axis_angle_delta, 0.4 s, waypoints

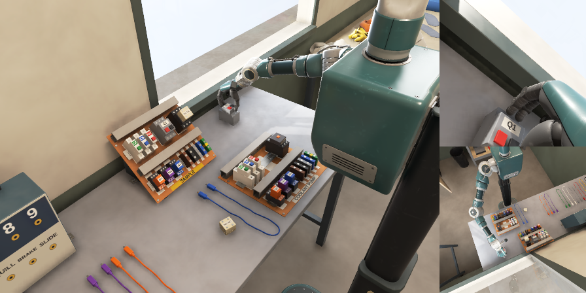R 682 -322 72, 0 -1 -100, 100 6 0, 53, tips 15 13 125, 23 81 126, 6 81 125, -10 40 66, -21 39 59. Base. Camera -97 597 883, 51 -56 -65, -75 -66 -3

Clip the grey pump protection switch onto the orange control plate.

position: 0.0 0.0 -0.6; rotation: -0.69 -0.69 -0.20 0.1; gripper: 5.3; thumb: 0.0 0.0 0.0; index: 0.0 0.1 0.0; middle: 0.0 0.0 0.0; ring: 0.0 0.0 -0.1; little: 0.1 0.0 -0.1
base: 0.0 0.0 0.0
